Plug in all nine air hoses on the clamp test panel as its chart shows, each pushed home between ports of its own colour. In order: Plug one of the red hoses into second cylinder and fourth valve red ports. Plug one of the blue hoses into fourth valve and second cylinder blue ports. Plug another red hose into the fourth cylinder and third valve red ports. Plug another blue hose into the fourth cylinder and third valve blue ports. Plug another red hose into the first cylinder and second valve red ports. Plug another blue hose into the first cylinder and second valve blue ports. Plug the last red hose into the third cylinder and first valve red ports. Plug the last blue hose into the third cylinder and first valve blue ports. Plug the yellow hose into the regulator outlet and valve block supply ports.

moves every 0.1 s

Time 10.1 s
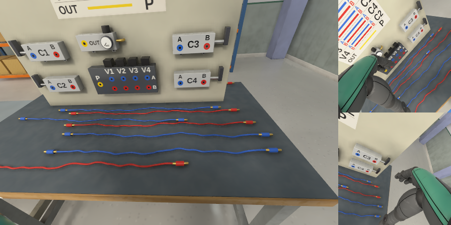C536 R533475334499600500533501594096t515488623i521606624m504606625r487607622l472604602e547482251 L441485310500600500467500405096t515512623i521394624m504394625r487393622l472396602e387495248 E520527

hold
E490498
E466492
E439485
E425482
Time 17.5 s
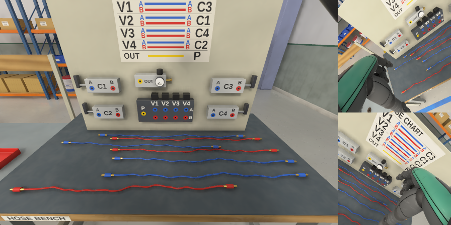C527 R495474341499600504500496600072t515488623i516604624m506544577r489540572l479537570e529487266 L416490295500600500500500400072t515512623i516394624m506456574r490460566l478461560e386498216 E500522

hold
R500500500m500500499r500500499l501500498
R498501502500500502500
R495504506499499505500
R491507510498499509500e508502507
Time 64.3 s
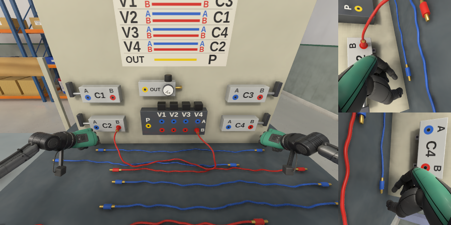C527 R612611375551573546433500574010t515529624i515564625m506543574r490540566l479539560e619561254 L410611376465573559414500450011t515471625i515435625m506456574r490460566l478461559e386573256 E500522

L500501500500499500500
R499504504500499500500 L503504502500495500500
R498508509500498500500 L507507505500490500500
R498511513500497500500 L509509507500487500500
R498511515501496500500 L509510509500485500500
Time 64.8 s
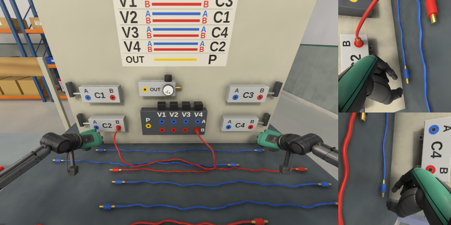C527 R611614378549573547431500573010t515529624i515564625m506543574r490540566l479539560e617563258 L412613378459573554420500440011t515471625i515435625m506456574r490460566l478461559e389576258 E500522

R499512515 L508511511500487500500
R499512513500499500500 L507512513500490500500
R499512509 L505513510
R500511504 L502513507
R500508501 L500511503501500500500
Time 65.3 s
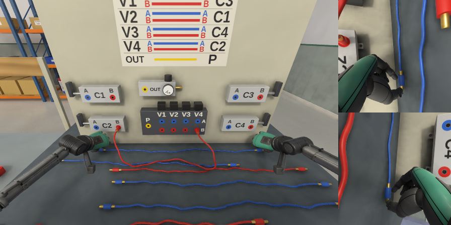C527 R611621384548573548430500571010t515529624i515564625m506543574r490540566l479539560e612566263 L415621383451573547430500429011t515471625i515435625m506456574r490460566l478461559e397581264 E500522

R500505499 L500507500
R500502495 L500503495
R500501490e507495492 L500501491
R500500483 L500500484
R500500479 L500500480
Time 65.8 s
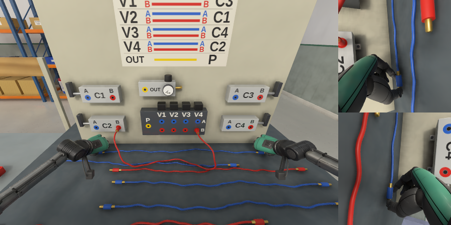C527 R611622379548573548430500571010t515529624i515565625m506543574r490540566l479539560e614565260 L415622378452573548430500429011t515471625i515435625m506456574r490460566l478461559e395582260 E500522

R500500480 L500500481
R500499485 L500498487
R500493494500502500500 L499492495500498500500
R500487500499505500500 L500487500500495500500
R498487503499509501500 L501487502499490499500
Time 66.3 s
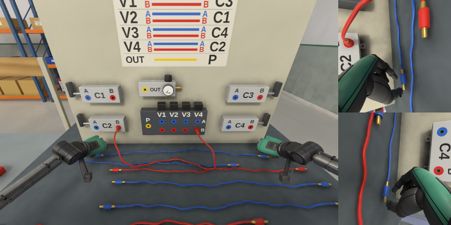C527 R611618374551573545433500574010t515529624i515564625m506543574r490540566l479539560e618563255 L414619374449573545434500425011t515471625i515435625m506456574r490460566l478461559e392582256 E500522

R498490503500514502500 L502490502499486498500
R498493502500517502500 L502492502500484498500
R499492502500518501500 L502493502500483499500
R498492502500517501500 L502494502500483499500
R499492502500517501500 L501493502500483499500
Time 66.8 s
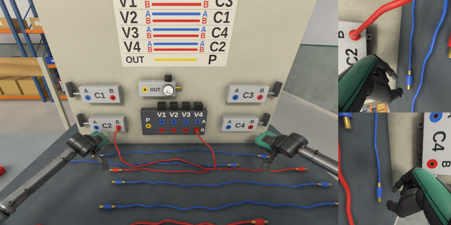C527 R610615375558575530456498590010t515529624i515564625m506543574r490540566l479539560e615567258 L415615375442575530456502410011t515471625i515435625m506456574r490460566l478461559e399586262 E500522

R498493502500517502500 L502493502500484499500
R498493502500517502500 L502493502500484499500
R498493502500517501500 L502493501499483498500
R498493502500517501500 L502493501499483498500
R498493502500517501500 L502493501500484499500
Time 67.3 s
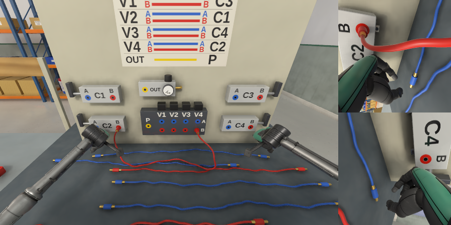C527 R610611375562578509489497599010t515529624i515564625m506543574r490540566l479539560e609570265 L416612375438578509488502401011t515471625i515435625m506456574r490460566l478461559e408587269 E500522

R498492501500517501500 L502493501500484499500
R498494501499516501500 L502494501500485499500
R498494501499513501500 L503495501500487499500
R498496500500510501500 L502496500500491499500
R498497500500507501500 L502497500500494499500
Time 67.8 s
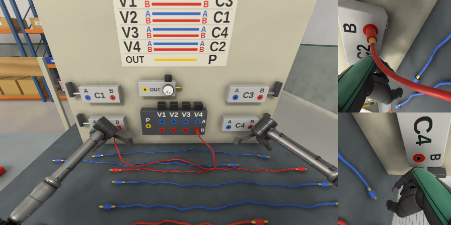C527 R609609375561579494513498599010t515529624i515564625m506543574r490540566l479539560e602571272 L417609375439579495511502401011t515471625i515435625m506456574r490460566l478461559e416586276 E500522

L500498500500496500500
R500499499500501500500
hold
R500500500
R500502500 L500501499
R498511500500503500500 L501511500
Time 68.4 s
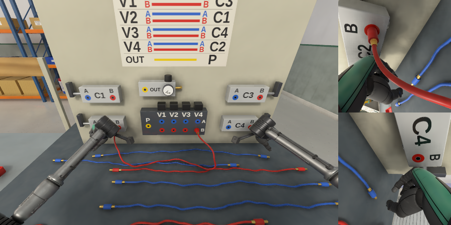C527 R608609375560579492515498599010t515529624i515564625m506543574r490540566l479539560e601571273 L417609375439579494513502401011t515471625i515435625m506456574r490460566l478461559e417585277 E500522

R497521499500505499500e493504504 L501521502
R497529499500504499500 L501528502
R499530500500503500500 L500529501
R500523500 L500522500
R500512500 L500512499
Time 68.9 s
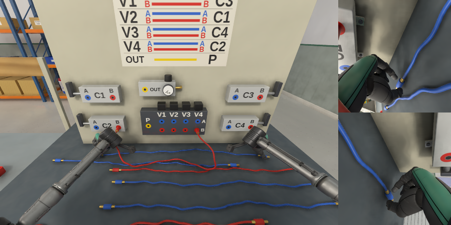C527 R608622374560579488522498598010t515529624i515564625m506543574r490540566l479539560e597574275 L417622375439579493513502401011t515471625i515435625m506456574r490460566l478461559e419588275 E500522

R500505499 L500504499
hold
hold
hold
R500502500 L500502500
R500503500 L500504500
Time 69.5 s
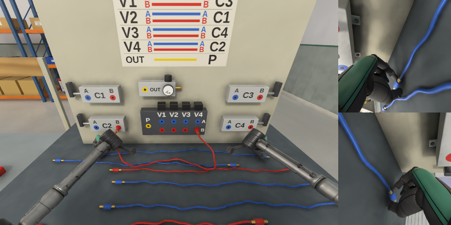C527 R608623374560579489522498598010t514529624i515564625m506543574r490540566l479539560e597575275 L417623375439579494513502401010t514471625i515435625m506456574r490460566l478461559e419589275 E500522

R500503500 L500504500
Lt502500500
hold
Rt502499501 Lt503500500
Rt501501501i500498501 Lt502497500i500503500
Rt501504500i500496500 Lt502495500i501505500
Rt501505500i500495500
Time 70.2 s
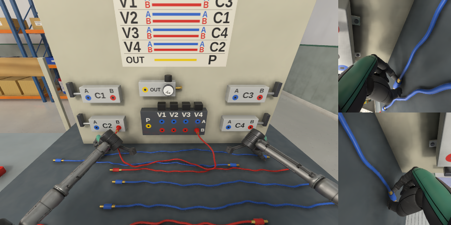C527 R607623375560579489522498598009t514530625i515564626m506543574r490540566l479539560e596575275 L417623376439579494513503401009t513470625i515436626m506456574r490460566l478461559e419589275 E500522

Rt501506500i501493500 Lt502494500i501507500
R501503500t501505500 Lt501495500i501507500
Rt501505500i501492499 Lt501495500i501508500
Rt501506498i501491497 Lt501498500i501506499
Rt502516494i503481493m500500498r500500498l500500498 Lt502489496i503515495m500500499r500500499l501500499
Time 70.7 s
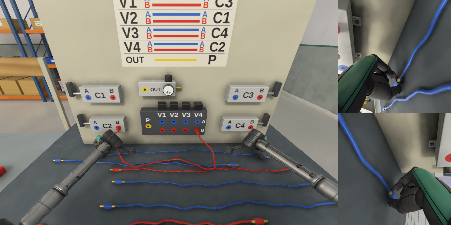C527 R608623375560579489521497598002t514535625i515560626m506543574r490540566l479539560e596575275 L417623376439579495513503401003t514465625i515439627m506456574r490460566l478461559e419589275 E500522

Rt503525489i505473487m500500497r500500497l500500497 Lt503479492i504524490m500500497r500500497l501500497
Rt504527488i506471486m500500497l501500497 Lt504473488i506530486
Rm500500497r500500497l501500497 Lm500500497r500500497
Rm500500497r500500497 Lt504473488i506530486m500500497r500500497l501500498
Rm500500497l500500498 L500504499m500500497l501499498
Rm500500497r500500497l500500498 Lm500500497r500500497l500499498
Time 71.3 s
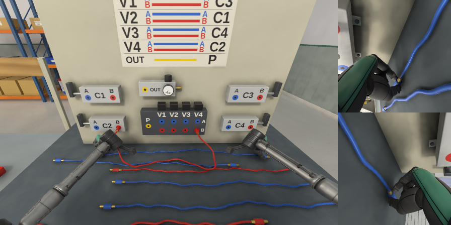C527 R608623375560579489521497598000t514536624i516559626m506544568r490540561l479539555e596575275 L417623376439579495513503401000t514464624i515440626m506456569r490460561l479460555e419589275 E500522

Lm500500497r500500497l500500498
Rm500500497r500501497l500501498
Lm500500497r500499497l500499498
hold
Rm500501498r500501498l500501499
Rt505529486i507467483m500501498 L500503499t505469486i507534483m500499498r500499499l500499499
R500502500t505534483i508463480r500501499l500501499 Lt505465482i508538479
R500501500t505535482i508462479r499502499l500501499 L500501499t505464481i508539478r500499499
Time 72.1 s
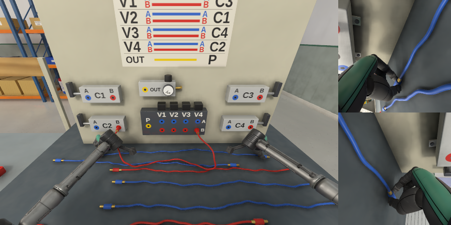C527 R608623375560579489522497598001t514536624i516559626m507545563r490542556l478541552e597575275 L417623376439579495513503401001t514463624i515441626m506455564r490458557l478458551e419589275 E500522

R500500499m500500499 L500500499m500500499r499499499
R500497499t506535482 L500498499
R499493497t505532484i507465481 L500496498499501500500
R498488495500499500500t504525490i505472487m500501499l500500499 L500493497499502500500t505467484i507536480r500499499e492498498
R494481492500495500500t503517494i503480492r500501499 L499490495500507500500t504475489i505529486m500500499l500500499
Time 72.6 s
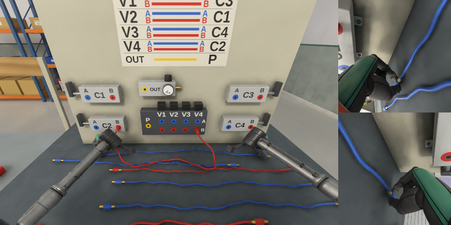C527 R607621374560579489521498598001t514536624i516559626m507545563r490543556l478542551e598574274 L417622375439579494512502401000t514463624i516441626m506455563r489458556l478458551e418588274 E500522

R491475491499489500500t503516494r500500499 L499488495500512499500t503483494i503522492
R488471490499485501500t503519493i504479492 L499487494499515499500i503521492
R485472490499482501500t504523491i505475489m500499500l501500501 L499487494499517499500
R481475492499481501500t504526489i505472487r500500501 L498487494499518499500t503480492i504522491
R478478494499480501500t505530486i505468484e515487488 L498486495499518500500
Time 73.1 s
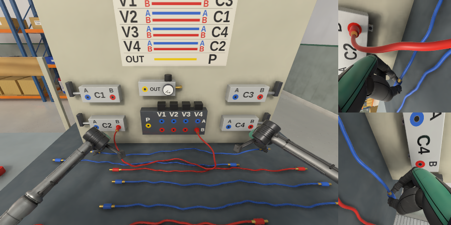C527 R600607369561579505493499600001t514536624i516559626m507545562r490543555l478542550e608570266 L417615372440580510484501401002t514465624i515441626m506455562r490457555l478458550e407588268 E500522

R475481495499480501500t505533484i507466482 L497487495499517499500t503476491i505526489m500500501
R474484496499480501500t506536481i507463479m500500501 L496486495500517499500t503477491i504524490
R472488497499481501500t506533484i507466482 L494488495500518499500t503481493i504520492
R470489499499481501500t506534483i507465481 L493489497499518499500
R469490499499480501500t505527488i506471486m500500499r500500499 L493492501499518499500t504478491i501524489
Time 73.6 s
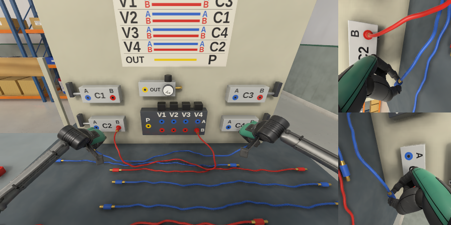C527 R585599368554580525459500591001t514536624i516559626m507545563r490543556l478542551e612566263 L415608371447580528453500412001t514464624i519441627m506455563r490457555l478458550e396584261 E500522

R470490499499480501500t504521492i504478491l500500499 L493493504499518499500t504474489i501527487
R470489499499481501500t504519493i504479492 L496491503499517499500t506470487i504530485
R470489499499481501500t504523491i505476490 L500487501499517499500t506467484i507533483l501500501
R470488499499480501500t503521492i503476490 L501486499499518499500t506464481i507536480
R471488499500480501500t503519493i500479491m500500501l500500501 L501486498500518499500t506462480i508537479
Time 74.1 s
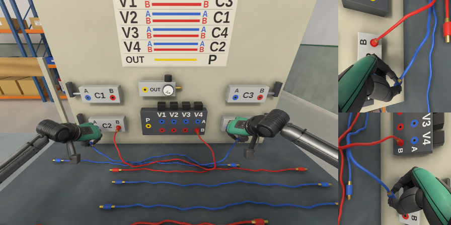C527 R569593368542581541429501570001t514535624i516559626m507545562r490543555l478542550e612565264 L414603372459581542427499431001t515464624i516442626m506455563r490457555l478458551e390578259 E500522

R471487498500481501500t505523491i505476490 L501486498500518499500
R471488498499481501500t505527488i505472487 L501485497499518499500t506463481
R471488499499480501500t505530486i506469484l501500500 L500485496499518499500
R470488499499480501500t506533484i507466482 L499487496499518499500
R470489499499480501500t506536482i507463479 L498487497499518499500
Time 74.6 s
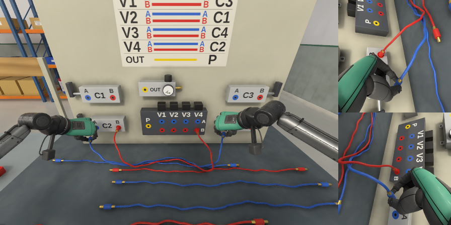C527 R552587368524582553409501540001t514536624i516559626m507545563r490543555l478542551e610564268 L415596371476582552409499459001t515464624i516442626m506455563r490457556l478458551e388573259 E500522

R470490501499480501500 L498486498499518499500
R470491504499481501500t507536481 L498490503499518500500t505469486i506531485m500500499
R471492507499481501500e483497520 L498494509499517500500t504477491i504524490r500499499l500500499
R474496512499484500500 L498499511499516499500t503481494i503519493
R478500517500488500500 L499502511499514499500
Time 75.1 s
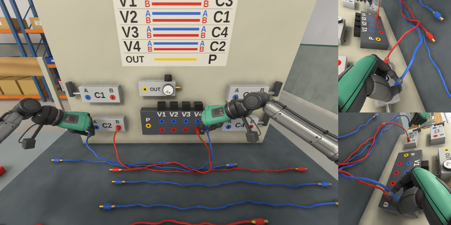C527 R536583371504583556400500507000t514536624i516559626m507545563r490543555l478542550e601563277 L414591373494583556401500489002t515464624i517441626m506455562r490456555l478458550e392570267 E500522

R485503519500493501500 L499503512500509500500i502520492
R492504517 L500503512500504500500
R498503510500500500500 L500502507
R500500503t507533484i507466482
R500499499t506529486i506469484 Lm500500501r500501501l500500501
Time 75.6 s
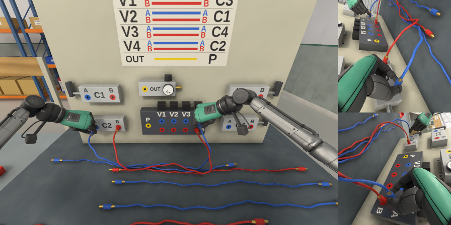C527 R532584378500583556400500501000t514536624i516559626m507545563r490543555l478542550e594563282 L414593378499583556400500498002t516465625i515441626m506455562r490456555l478458550e396568273 E500522

Rt505522492i504476490m500501499
Rt504517494i503481493
hold
hold
hold
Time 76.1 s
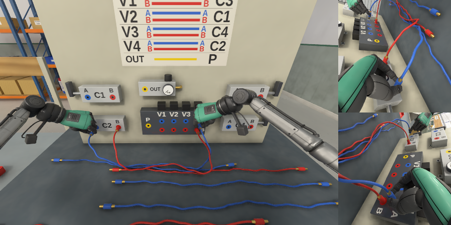C527 R532584378500583556400500501002t515535624i516559626m507546562r490543555l478542550e594563282 L414593378499583556400500497002t516465625i516441626m507455563r490457556l478458551e396568273 E500522

R501498504498500501500 L500499505499503501500
R501496507497499501500 L501498510499506501500t501481492l501500500
R501497508497499501500 L502498510499505500500t501479491i504522491
R500499507 L501499507t501481493i504520492
R500499505 L500499505
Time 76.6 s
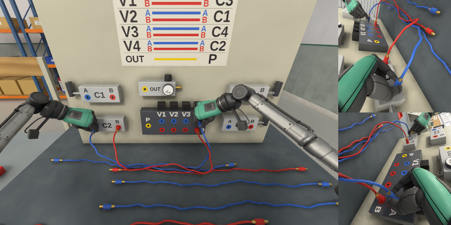C527 R532584380499585553400498500002t515535624i516559626m507546562r490543555l478542550e591561285 L415592381502584555400500503002t516465624i516441626m507455563r490457556l478458551e401564279 E500522

R499499504 L500499505t500479492i504522491
Lt499475490i502525489
Lt501472488i499528486
Lt506482493i492521490m500500499r500499499
Rt503522492i504478491m500499501 L500498502501500500500t514481493i499523489
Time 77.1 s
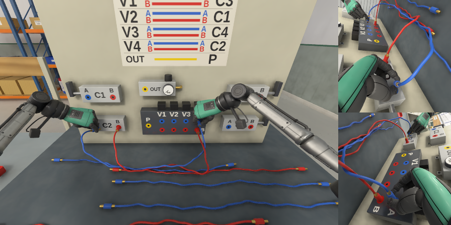C527 R532583382499585553400498500002t515535624i516559626m507546562r490543555l478542550e590561286 L415593382501584554400499504000t506461623i520443626m506455563r490457556l478458551e402564280 E500522

Rt503518494i503481493 Lt517477491i501526488
Lt517472488i501529485
Lt518467484i504530484m500500501
R500501502t503519493i503482493 Lt519463481i506533482
Lt518461479i506534480
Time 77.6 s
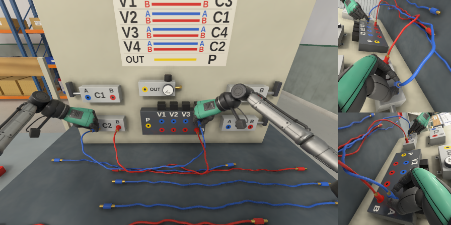C527 R532583382499585553400498500002t515535625i516558626m507545562r490543555l478542550e590561286 L415592382502584554400499504000t508464624i518444626m507455562r490456555l478458551e402564281 E500522

Lt519461479
Lt519462480i506534481
hold
Lt520462479
hold
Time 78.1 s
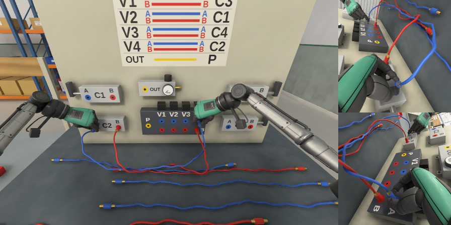C527 R532583382499585553400498500002t515535624i516558626m507545562r490543555l478542550e589561287 L415592382502584554400499504000t509464624i517443626m507455563r490456555l478458551e402564281 E500522

hold
hold
Rt503521492i504480492 Lt495471485i506530483
Rt502523491i504478491 Lt489489495i503514491
Rt502526489i504475488 Lt489490496i503514491
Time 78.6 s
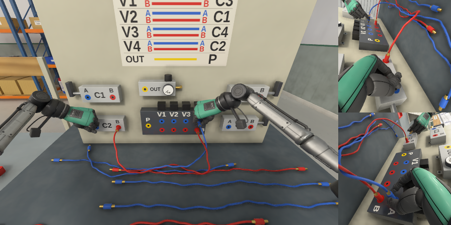C527 R532584382499585553400498500002t515535624i519558626m507545562r490543555l478542550e590561286 L415592383501584555400499504000t530442615i519462618m507455563r490456555l478458551e402563280 E500522

Rt503524490i502476489 Lt485516510i497487508m500502511r500503511l501503509
Rt504518493i500481492
Ri501482493 Li498492504
R500499500t505519493i503483493 Lt487507503i500502499m500500502r500500501l500500501
R500499500500501500500 Lt488507502i499500500r500500499
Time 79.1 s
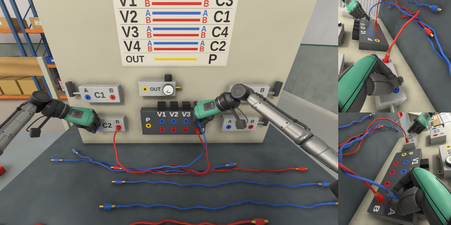C527 R532584382499585553400498500002t514535624i516558626m507545562r490543555l478542550e590561286 L415592383501584555400499503000t527449622i517451625m507457574r490459566l479461559e402563280 E500522

R500499502500503500500 Lt489505501i499502499m500500499
R501499502500504499500 Li499501500m500500497r500500498l500499498
Rt505521492i504481492 Lt490505501r500500497
Rt505524490i504477490 Li498500500m500500497l500500498
R500500500500500500500t505528488i504474488 Lt490507501i498498500
